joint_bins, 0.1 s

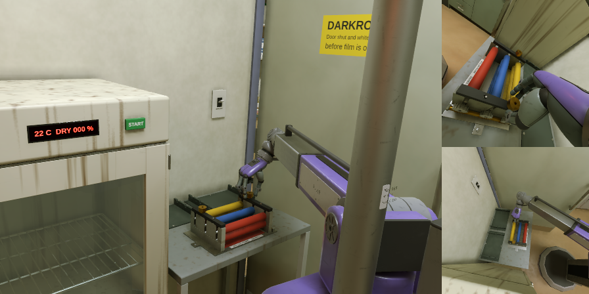R joints 23 88 279 35 -99 -106, 744 -184 113, 0 0 -100, 8 100 0, 33, tips 15 24 122, 24 71 123, 7 71 122, -8 31 78, -18 33 70. Torso joints 695. Base. Camera -357 568 652, 84 -47 -26, -48 -88 5

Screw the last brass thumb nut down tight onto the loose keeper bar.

125 128 137 119 114 103 90 128 128 128 128 128 128 128 128 128 128 128 128 128 128 128 128 128 128 128
